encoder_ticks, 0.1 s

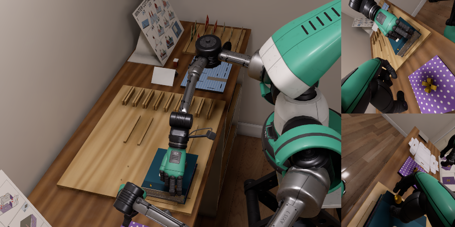R joints 99 35 -106 114 85 -40 0, 389 45 876, 0 -3 -100, 17 99 -3, 29, tips 15 25 124, 24 69 125, 6 69 125, -10 40 66, -21 39 60. L joints 76 64 -67 95 113 -69 -83, 517 225 940, 29 -5 -95, 20 98 1, 18, tips 17 -23 107, 17 -70 108, 6 -44 74, -10 -40 66, -21 -39 59. Torso joints 239. Base. Camera 349 1049 1923, 5 -80 -60, -100 -7 0
3176,2441,844,3349,3017,1589,2044,29,15,25,124,24,69,125,6,69,125,-10,40,66,-21,39,60,2913,2771,1284,3131,3332,1257,1104,18,17,-23,107,17,-70,108,6,-44,74,-10,-40,66,-21,-39,59,239,0,0,2048

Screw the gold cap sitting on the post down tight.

3121,2414,908,3248,3244,1498,1635,29,15,25,124,24,70,125,6,69,125,-10,40,66,-21,39,59,2913,2771,1285,3131,3333,1257,1104,18,17,-24,107,17,-70,108,6,-43,74,-10,-41,65,-22,-39,59,239,0,0,2048
